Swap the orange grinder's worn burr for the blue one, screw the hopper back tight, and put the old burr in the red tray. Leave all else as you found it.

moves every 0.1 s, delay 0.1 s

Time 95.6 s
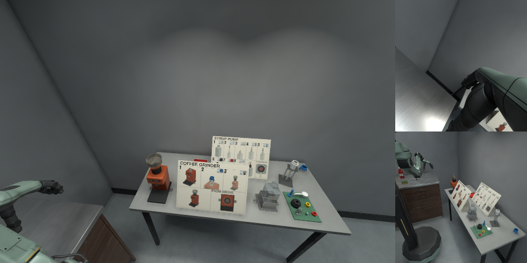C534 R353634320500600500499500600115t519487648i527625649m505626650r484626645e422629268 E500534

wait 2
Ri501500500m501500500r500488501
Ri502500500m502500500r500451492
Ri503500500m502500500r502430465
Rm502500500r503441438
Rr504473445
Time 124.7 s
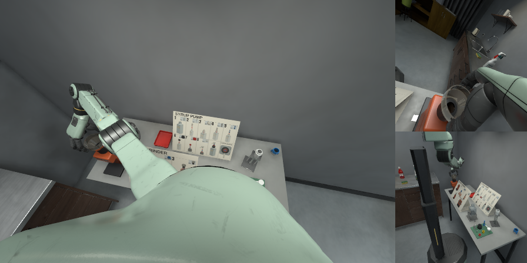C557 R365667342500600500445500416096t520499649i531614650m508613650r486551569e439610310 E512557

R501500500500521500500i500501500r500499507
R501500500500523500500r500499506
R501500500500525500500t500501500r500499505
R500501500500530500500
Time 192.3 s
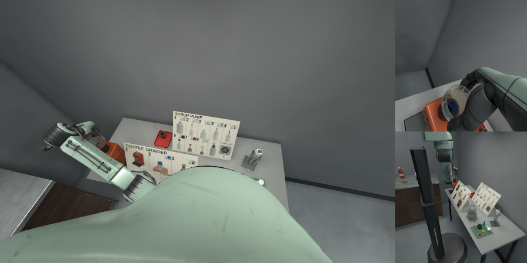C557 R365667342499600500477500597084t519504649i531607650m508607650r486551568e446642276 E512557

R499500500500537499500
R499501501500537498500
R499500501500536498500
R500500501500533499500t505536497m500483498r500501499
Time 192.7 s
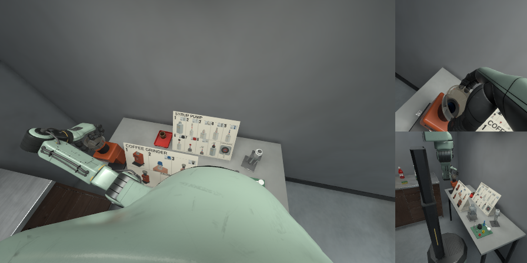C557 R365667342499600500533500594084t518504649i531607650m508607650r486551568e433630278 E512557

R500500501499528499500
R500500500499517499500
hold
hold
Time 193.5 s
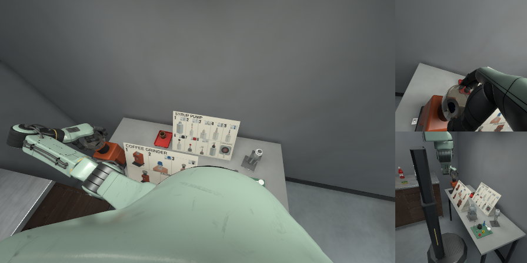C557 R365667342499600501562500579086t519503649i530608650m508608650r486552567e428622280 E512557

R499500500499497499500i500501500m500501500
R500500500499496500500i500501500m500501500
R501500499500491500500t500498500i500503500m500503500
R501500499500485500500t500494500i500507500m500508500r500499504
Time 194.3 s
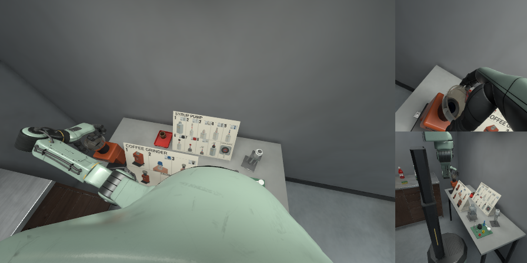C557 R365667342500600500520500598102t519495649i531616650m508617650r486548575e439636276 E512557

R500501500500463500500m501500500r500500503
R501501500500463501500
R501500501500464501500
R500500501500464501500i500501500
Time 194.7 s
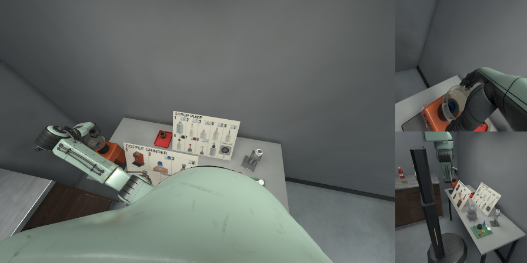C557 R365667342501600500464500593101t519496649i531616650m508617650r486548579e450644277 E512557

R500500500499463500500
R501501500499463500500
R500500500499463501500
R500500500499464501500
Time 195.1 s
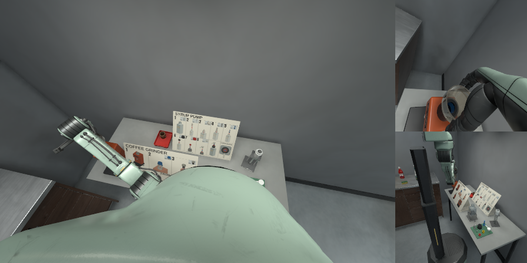C557 R365667342501600501419500559102t519496649i531617650m509617650r486548579e455646282 E512557

R500500501499464501500
R500500501498463500500
R500500501498463500500
R500500501499463500500
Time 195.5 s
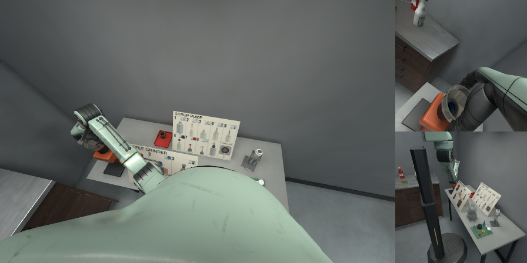C557 R365667342500600501400500506102t519496649i531617650m509617650r486548579e454640292 E512557

R500500500499463500500
R500499500498464500500
R501499500499467500500
R501499500499470500500
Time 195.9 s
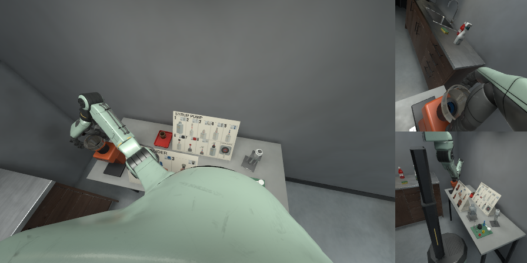C557 R365667342500600501413500452102t519496649i531617650m509617650r486548579e448627302 E512557

R500499499499474499500
R500498500499479499500
R500499500500483500500
R501499500500485500500
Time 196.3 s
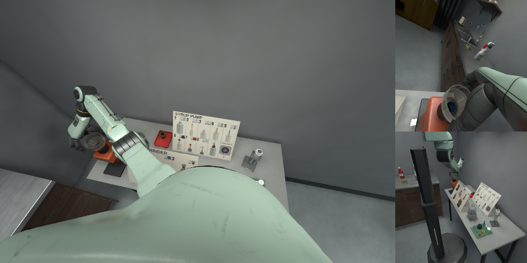C557 R365667342500600500436500423102t519496649i531617650m509617650r486548579e441613309 E512557

R500500500500485500500
R500499500500489500500
R500499500500495500500
hold
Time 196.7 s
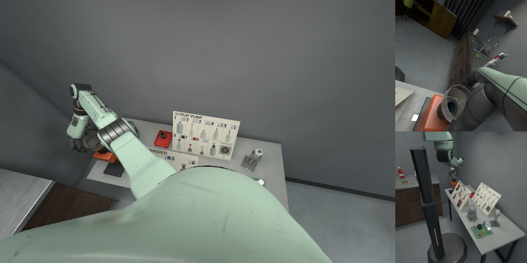C557 R365667342500600500452500412102t519496649i531617650m509617650r486548579e437602312 E512557

hold
hold
R501500500500501500500t500503500i500497500m500497500
R500500500500502500500t500506500i500494500m500493500
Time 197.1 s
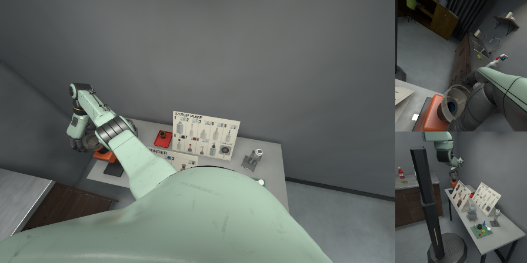C557 R365667342500600500452500412102t519496649i531617650m509617650r486548579e437602312 E512557

R500500500500503500500t500509500i500491500m500490500
R500499500500504500500t500510500i500490500m500489500
R501500500500507500500t500500499i500496500m500495500
R501500500500512500500t501506500i500499500
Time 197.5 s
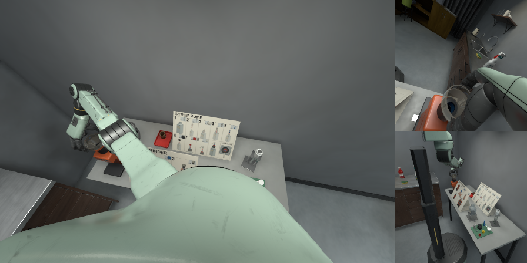C557 R365667342500600500448500415086t519503649i531608650m509608650r486548579e439608310 E512557

R501500500500517500500t502520500i499493500m499492499r500501497
R501500500500521500500t502534498i499486500m499486498r500500496
R501500500500522500500t502537498i499484501m499483498
R500500500500525500500t503538496i499480500m500480497r500500497
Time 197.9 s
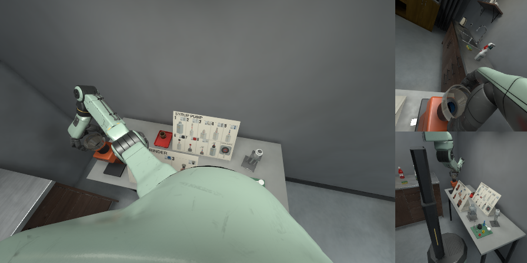C557 R365667342500600500426500432084t519505648i531608650m508608650r486549576e445622305 E512557

R500500499500530500500r500500497
R500500499500533500500r500501497
R500500499500535500500r500501497
R500500499501536500500
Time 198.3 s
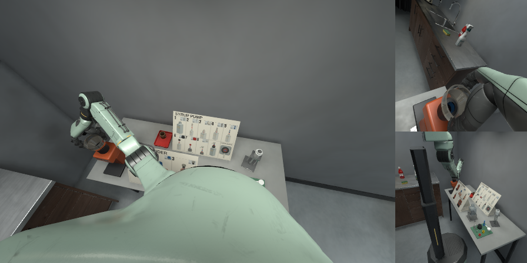C557 R365667342500600500404500473084t519505649i531608650m508607650r486549573e452636296 E512557

R500500499501537500500r500501497
R499501499500537500500
R499501499500537500500t503537496i498481499r500501497
R499500499501537500500
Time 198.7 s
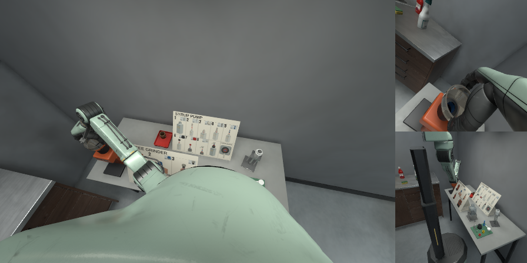C557 R365667342500600499405500530084t519505649i531608650m508607650r486550569e456644286 E512557

R499500499501538499500t503536496i499482499m500482497r500501498
R499500499501537499500t503535497
R499500500501537499500t503534497i499483500m500483498
R499500500501537499500t503533497i498484500
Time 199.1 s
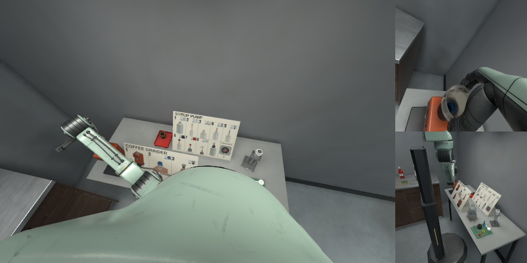C557 R365667342500600499437500577084t519505649i531608650m509607650r486551567e453646278 E512557

R499500499501537499500m499484498
R499500500500537499500
R499500500500537499500
R499500500501538499500
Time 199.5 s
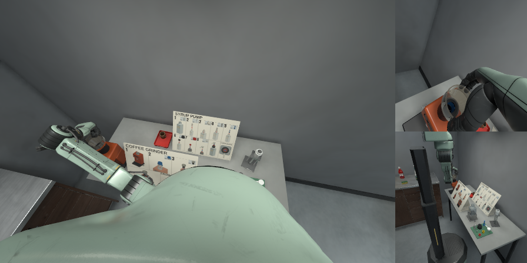C557 R365667342499600499489501599084t519504649i530608650m508607650r486551567e443640276 E512557

R499500500500537499500t503532498
R499500500500536499500
R499500500500533498500
R499500500500529498500t503534497
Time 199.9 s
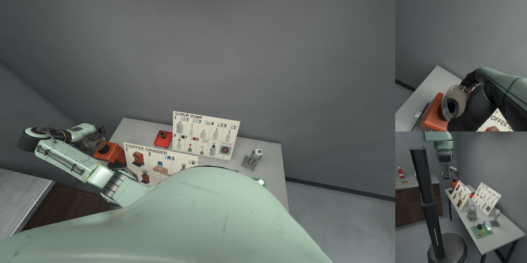C557 R365667342499600500544500590084t519504649i530608650m508607650r486551567e431627278 E512557

R499500500500518499500
hold
R500499501499501499500
hold
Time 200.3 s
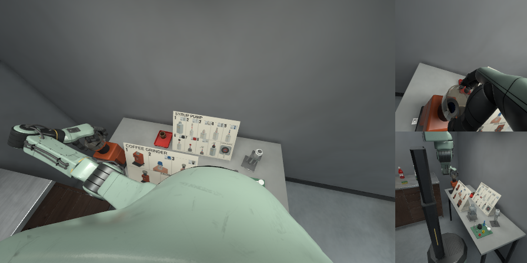C557 R365667342499600500563500578084t518505649i530608650m508607650r486551567e427621280 E512557

hold
R500500500500499500500t503527499i499487500m500487499
R500500500500498500500t501510500i500495500m500495499
R499500500500497499500t500499500i500501500m500501500
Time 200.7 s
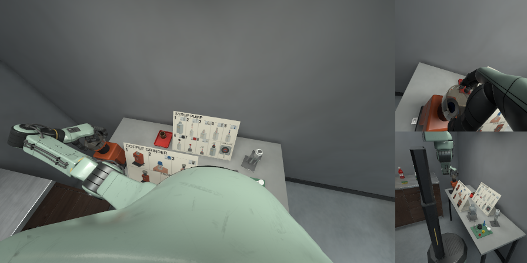C557 R365667342499600500562500578084t519504649i530608650m507607650r486551567e428622280 E512557

hold
R500500500500498500500i500501500m500501500
R500500500500496500500t500500501
R500500500500491500500t500498500i500502500m500502500
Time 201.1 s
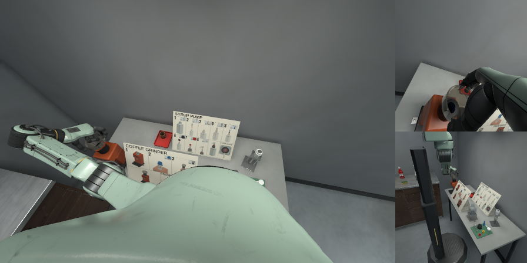C557 R365667342500600500559500580088t518502648i530610650m507609650r486551567e428623279 E512557

R500500500500485500500t500494500i500507500m500506500r500499503
R501500500500477500500t501493500i500508500m501510500r500497507
R501500500500469500500t501495500i501505500m501506500r500497508
R501500500500465500500t501499500i501501500r500498507
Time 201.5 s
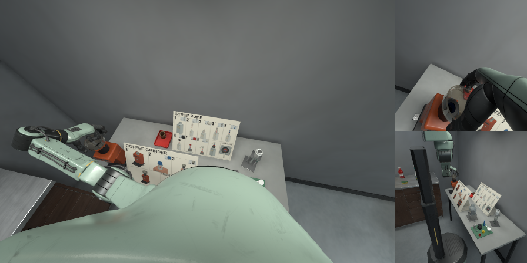C557 R365667342500600500534500594103t519495649i530617650m508617650r486549572e436633277 E512557

R501500500500463500500m500499500r500500506
R501500500500463501500
R500501500500463501500
R500501500500463500500
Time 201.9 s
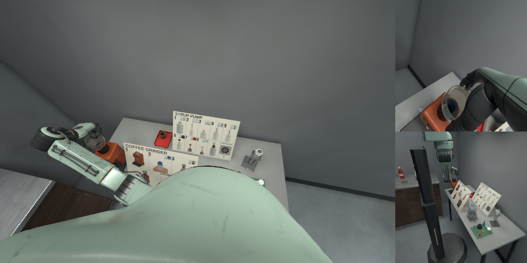C557 R365667342500600500478500597103t519495649i531617650m508617650r486548579e448643276 E512557

R500500500499464500500
R500500500499464501500
R501501501499463501500
R501500501499463501500
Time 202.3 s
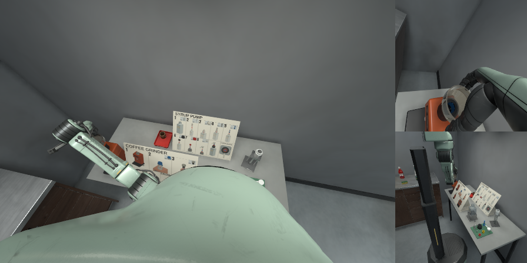C557 R365667342501600501429500570103t519495649i531617650m508617650r486549579e455646281 E512557

R500499501499463501500
R500500500499463501500
R500501500499463500500
R500500501499464500500
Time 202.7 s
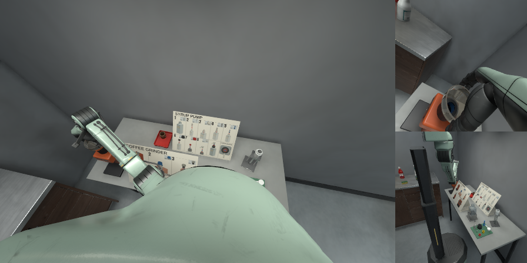C557 R365668342500600501402500520103t519495649i531617650m508617650r486549579e455642289 E512557

R500499501498464500500
R500500500498463500500
R500500500499463500500
R500499500499467500500
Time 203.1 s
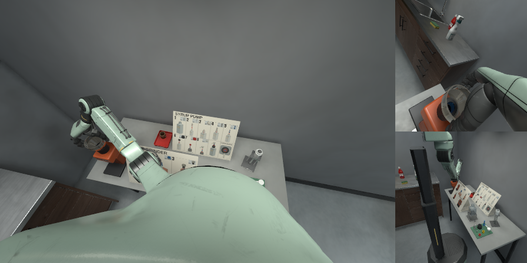C557 R365668342500600501407500464103t519495649i531617650m508617650r486549579e449631300 E512557

R501499500499470500500
R501499500499474499500
R501499500499479499500
R500499500500483500500
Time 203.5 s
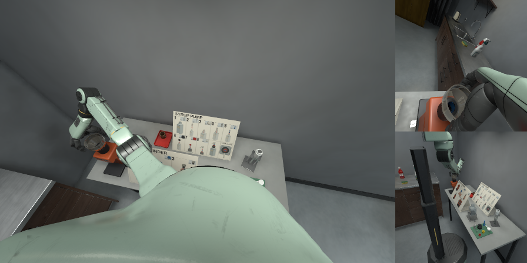C557 R365668342500600500431500427103t519495649i531617650m508617650r486549579e442616308 E512557

R500499500500485500500
R500499500500486500500
R500499500500489500500
hold
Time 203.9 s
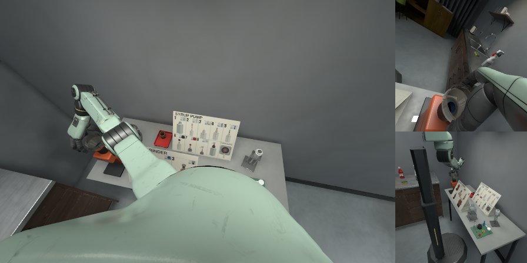C557 R365668342500600500450500413103t519495649i531617650m508617650r486549579e437603312 E512557

R500499500500499500500
hold
hold
Rt500503500i500496500m500497500
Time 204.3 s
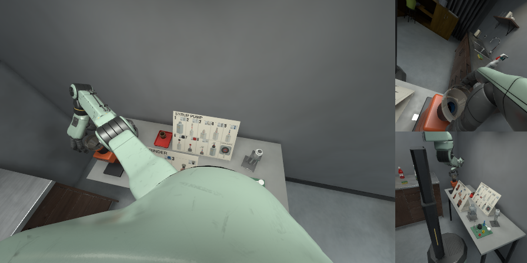C557 R365667342500600500452500412103t519495649i531617650m508617650r486549579e436602312 E512557

R500500499500502500500t500507500i500493500m500493500
R500500499500503500500t500510500i500490500m500490500
R501500500500504500500t500510500i500495500m500490500
R501500501500507500500t500499500i500495500m500495500
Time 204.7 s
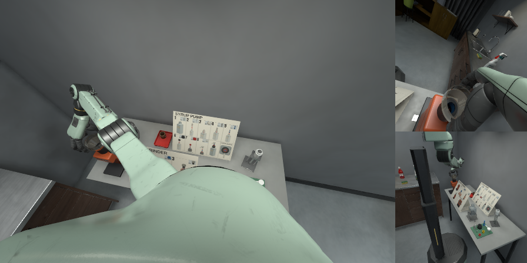C557 R365667342500600500450500414088t520502649i531609650m508609650r486549579e438606311 E512557

R500500500500512500500t501506501m500497500
R500500500500517500500t502520500i499490500m500491499r500500497
R501500501500521500500t502535498i498484500m500485498
R501500500500522500500t502538497i498482500m500483498r500500496
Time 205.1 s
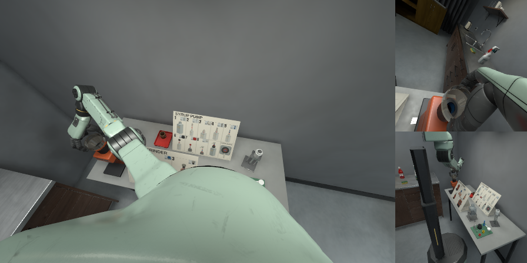C557 R365667342500600500432500426085t520504649i531607650m508608650r486549578e443618307 E512557

R500500500500525500500t502537496i498480500m500482498r500500497
R500500500500530500500r500500497
R500500500500533500500r500501497
R500500499500536500500r500501497
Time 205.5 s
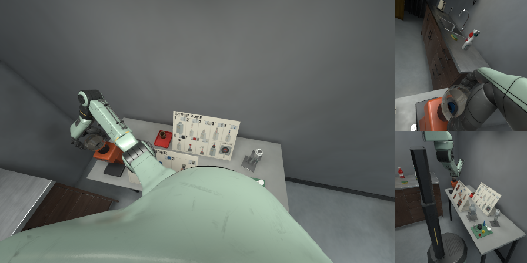C557 R365668342500600500408500461084t519505649i531607650m508607650r486549574e451633299 E512557

R500500499501538500500
R500500499501538500500r500501497
R500500499500537500500
R500500500500537499500
